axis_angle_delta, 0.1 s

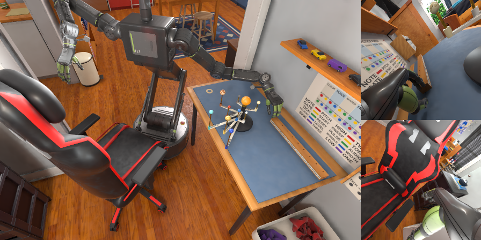R 379 -289 989, 0 0 -100, 100 0 0, 96, tips 15 -12 123, 21 106 124, 4 106 125, -13 107 122, -28 104 102. L 105 812 740, 30 22 -93, -75 -54 -38, 28, tips 15 -25 124, 24 -69 126, 6 -68 126, -10 -40 66, -21 -39 60. Base. Camera 1065 530 1604, -64 -21 -74, -30 95 -1

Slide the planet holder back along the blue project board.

right thumb: 0.0 0.0 0.0
left position: -0.5 -0.4 0.6; rotation: 0.88 -0.14 0.45 0.1; gripper: 2.9; thumb: 0.0 0.0 0.0; index: 0.1 -0.4 0.1; middle: 0.0 0.0 0.0; ring: 0.0 0.0 0.0; little: 0.0 0.0 0.0
base: 0.0 0.0 0.0
